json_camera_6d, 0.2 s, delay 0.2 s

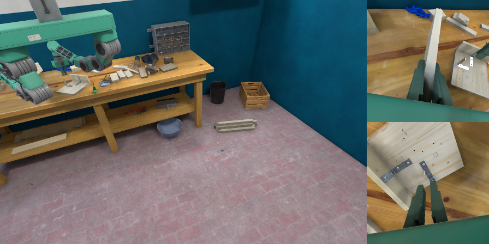R -1023 -399 1654, 0 82 58, -54 49 -69, 12. L -1245 -392 1544, 15 -8 99, 99 6 -14, 14. Base. Camera 1604, -5 -77 -64
{"right": {"position": [-1.023, -0.399, 1.654], "rotation": [0.842, 0.309, -0.443, -0.540, 0.487, -0.687], "gripper": 0.012}, "left": {"position": [-1.245, -0.392, 1.544], "rotation": [0.045, -0.995, -0.089, 0.988, 0.057, -0.141], "gripper": 0.014}, "base": [0.000, 0.000, 0.000]}

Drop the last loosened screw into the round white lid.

{"right": {"position": [-1.018, -0.356, 1.692], "rotation": [0.812, 0.335, -0.479, -0.584, 0.469, -0.662], "gripper": 0.012}, "left": {"position": [-1.245, -0.393, 1.544], "rotation": [0.044, -0.995, -0.090, 0.988, 0.057, -0.141], "gripper": 0.000}, "base": [0.000, 0.000, 0.000]}
